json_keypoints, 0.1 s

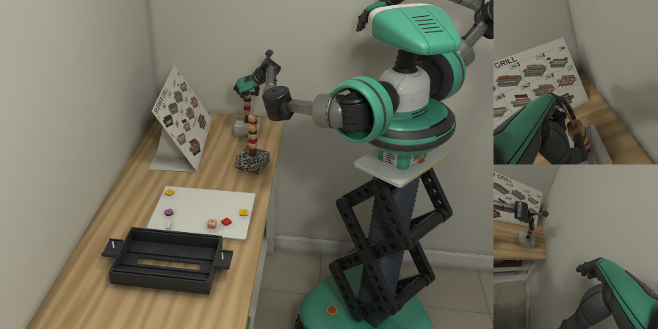R 330 -239 476, 0 0 -100, 100 0 0, 96, tips 15 -12 123, 21 106 124, 4 106 125, -13 107 122, -28 104 102. L 701 57 173, 25 -28 -93, -77 -64 -1, 13, tips 18 -27 107, 18 -66 108, 6 -45 63, -10 -42 56, -22 -42 51. Base. Camera -817 1378 1182, 63 -54 -56, -66 -75 -1
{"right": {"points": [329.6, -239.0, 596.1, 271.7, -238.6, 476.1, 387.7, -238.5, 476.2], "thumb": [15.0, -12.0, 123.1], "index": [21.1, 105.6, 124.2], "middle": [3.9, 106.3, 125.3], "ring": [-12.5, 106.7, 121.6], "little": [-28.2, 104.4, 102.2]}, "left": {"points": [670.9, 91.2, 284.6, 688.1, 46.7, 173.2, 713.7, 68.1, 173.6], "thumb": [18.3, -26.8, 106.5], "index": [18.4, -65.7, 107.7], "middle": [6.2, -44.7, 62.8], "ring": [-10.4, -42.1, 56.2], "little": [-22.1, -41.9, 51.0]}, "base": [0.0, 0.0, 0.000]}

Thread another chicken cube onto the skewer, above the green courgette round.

{"right": {"points": [330.6, -239.2, 595.9, 272.6, -238.8, 475.8, 388.6, -238.6, 475.9]}, "left": {"points": [671.3, 91.1, 274.4, 693.4, 50.9, 163.0, 708.7, 63.8, 163.2], "thumb": [18.3, -39.7, 101.1], "index": [20.4, -51.6, 100.6], "middle": [6.2, -44.7, 62.7], "ring": [-10.6, -42.3, 56.1], "little": [-21.7, -41.9, 50.8]}}
